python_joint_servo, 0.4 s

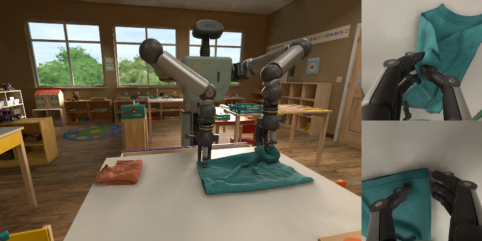R joints 105 21 -129 111 -55 1 14, 455 -116 798, 0 -1 -100, -95 30 -1, 39, tips 0 -29 145, 23 28 146, 0 28 146, -23 28 146. L joints 110 26 -123 104 -63 12 -10, 517 143 876, 0 0 -100, 100 9 0, 0, tips 0 4 143, 23 -2 144, 0 -13 148, -23 -3 144. Torso joints 692. Base. Camera 1166 -356 1167, -96 18 -23, 18 98 0
right.servo_j([1.832, 0.363, -2.248, 1.944, -0.959, 0.023, 0.237])
right.gripper.move(0.039)
right.move_thumb(0.000, -0.029, 0.145)
right.move_index(0.023, 0.028, 0.146)
right.move_middle(0.000, 0.028, 0.146)
right.move_ring(-0.023, 0.028, 0.146)
left.servo_j([1.926, 0.458, -2.139, 1.814, -1.108, 0.214, -0.167])
left.gripper.move(0.000)
left.move_thumb(0.000, 0.004, 0.143)
left.move_index(0.023, -0.002, 0.144)
left.move_middle(0.000, -0.013, 0.148)
left.move_ring(-0.023, -0.003, 0.144)
torso.move(0.692)
base.move(0.000, 0.000, 0.000)

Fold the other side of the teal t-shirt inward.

right.servo_j([1.828, 0.363, -2.251, 1.930, -0.957, 0.031, 0.225])
right.gripper.move(0.027)
right.move_thumb(0.000, -0.020, 0.142)
right.move_index(0.023, 0.023, 0.146)
right.move_middle(0.000, 0.023, 0.146)
right.move_ring(-0.023, 0.023, 0.146)
left.servo_j([1.926, 0.457, -2.139, 1.813, -1.108, 0.215, -0.168])
left.move_thumb(0.000, -0.003, 0.139)
left.move_middle(0.000, -0.002, 0.144)
left.move_ring(-0.023, -0.002, 0.144)
